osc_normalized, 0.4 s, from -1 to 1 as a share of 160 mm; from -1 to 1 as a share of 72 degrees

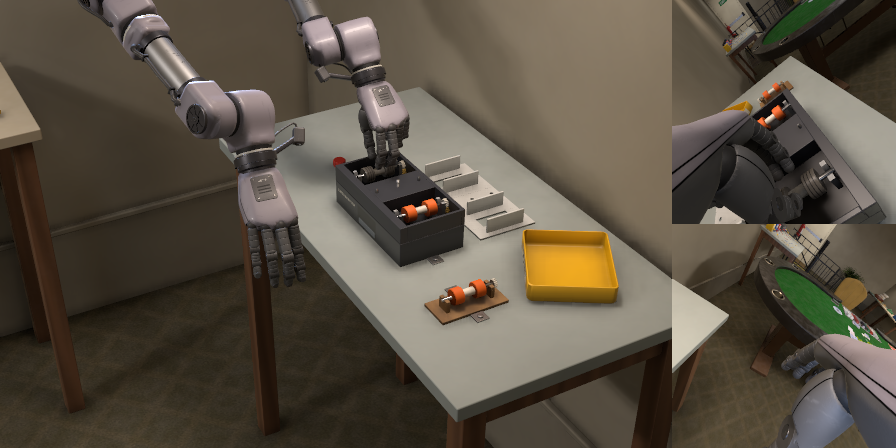R 621 44 167, 0 0 -100, 100 0 0, 96, tips 15 -12 123, 26 105 124, 5 106 125, -16 106 122, -40 102 103. L 300 331 105, -1 0 -100, -99 -12 1, 22, tips 15 -27 124, 22 -65 125, 5 -65 124, -11 -40 65, -27 -38 59. Base. Camera 1946 -332 1124, -79 28 -55, 35 94 -2

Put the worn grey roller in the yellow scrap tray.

[0.000, 0.000, 0.000, 0.000, 0.000, 0.000, -1.00, 0.000, 0.000, 0.000, 0.000, 0.000, 0.000, 0.000, 0.000, 0.000, 0.000, 0.000, 0.000, 0.000, 0.000, 0.000, 0.001, -0.001, -0.157, 0.007, -0.006, 0.000, 0.73, -0.001, -0.033, -0.003, -0.003, 0.047, 0.001, 0.000, 0.038, -0.003, 0.000, 0.000, 0.000, 0.000, 0.000, 0.000, 0.000, 0.000, 0.000]
